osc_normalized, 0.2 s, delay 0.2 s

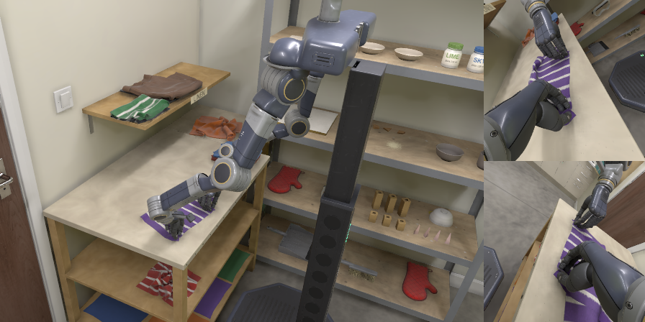R 372 40 814, 1 1 -100, 20 98 1, 7, tips 16 38 123, 21 59 124, 4 61 124, -13 57 122, -28 59 109. L 405 253 814, 0 -2 -100, -18 98 -2, 6, tips 15 -37 123, 21 -57 124, 4 -59 125, -13 -56 122, -28 -57 110. Base. Camera -222 1259 1837, 31 -80 -50, -91 -40 7

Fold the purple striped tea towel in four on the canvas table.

[0.000, -0.002, -0.002, 0.015, 0.002, 0.000, 0.94, 0.006, 0.050, -0.018, 0.000, -0.024, -0.008, 0.000, -0.018, -0.005, 0.000, 0.000, 0.000, 0.000, 0.000, 0.000, -0.002, -0.003, -0.001, -0.017, -0.005, 0.000, 0.97, 0.005, -0.046, -0.015, -0.001, 0.025, -0.008, 0.000, 0.012, -0.008, 0.000, 0.000, 0.000, 0.000, 0.000, 0.000, 0.000, 0.000, 0.000]
